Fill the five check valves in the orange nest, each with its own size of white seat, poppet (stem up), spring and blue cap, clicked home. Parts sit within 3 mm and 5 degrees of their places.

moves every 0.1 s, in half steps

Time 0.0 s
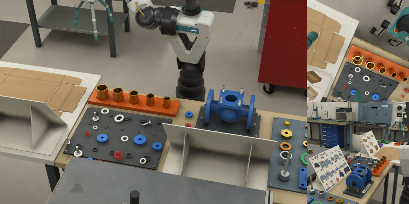C540 R427779715500600500594500466175t500404700i583548700m417548700e437727802

R504498501
R503494502
R503486502e499492504
R505476504499500502500e502478507
R505464504e504464508
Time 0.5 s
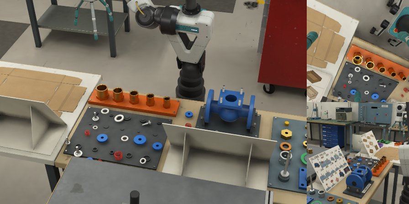C540 R427777715500600500594500466175t500404700i583548700m417548700e438723802

R505456504e502454507
R503446502e502446507
R503438502e504440505
R503438502e502440504
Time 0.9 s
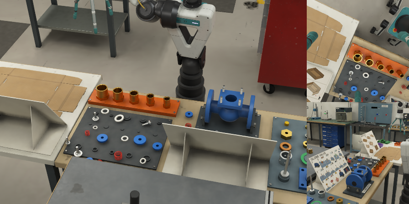C540 R427769716500600500594500466175t500404700i583548700m417548700e439715803

R504444501e499444504
R503448500e496448505
R503448500e498448506
R503450500e498448506
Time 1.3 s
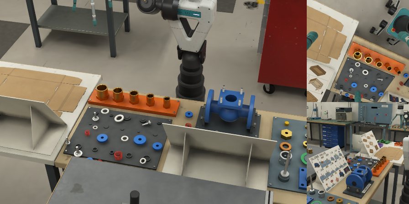C540 R427759716500600500594500466175t500404700i583548700m417548700e439704803

R503448500e499448504
R503450500e498450506
R503450500e498450506
R504450501e498450506
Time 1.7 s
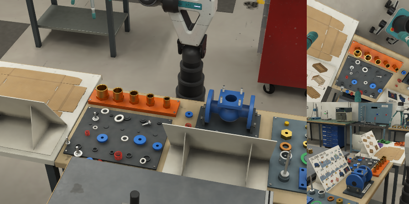C540 R427750716500600500594500466175t500404700i583548700m417548700e440694803

R504450501e498450503
R503450500e498452503
R503452500e498452503
R503452500e496452505
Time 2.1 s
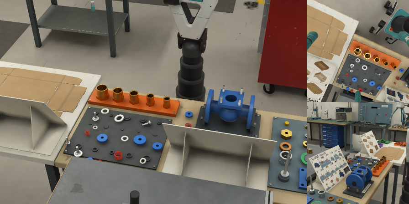C540 R427742716500600500594500466175t500404700i583548700m417548700e440684803

R503450500e496450505
R503448500e498448503
R503448500e498448503
R503444500e498448503
